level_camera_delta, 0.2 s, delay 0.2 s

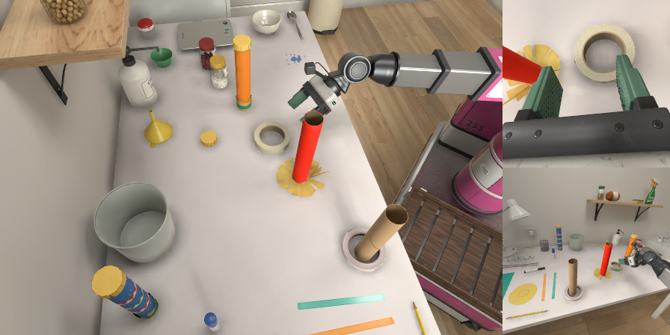R 137 687 635, -75 58 -34, -41 1 91, 62. Camera 812, 0 84 54, 100 0 0

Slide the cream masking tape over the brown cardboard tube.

R446534550496509509500
